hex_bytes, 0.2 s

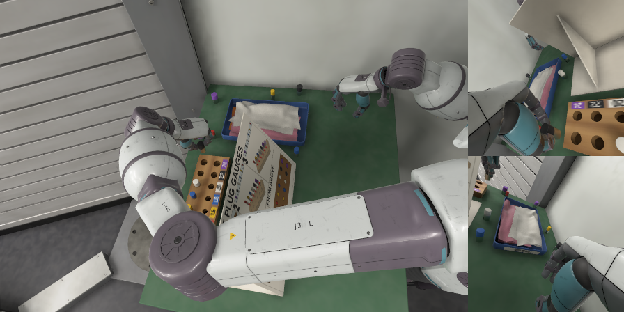R 268 856 689, 1 100 1, -74 0 67, 36, tips 21 29 154, 30 86 154, 6 86 154. L -234 849 591, -6 98 21, -89 4 -45, 5, tips 22 -41 153, 25 -76 154, 9 -56 79. Base. Camera 945, -12 84 53, 99 14 0

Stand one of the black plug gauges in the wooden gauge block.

800800800800800800B1A80080080080080080080080080095D8FC7BF83280B853FFF800800800800800800800800800800800800
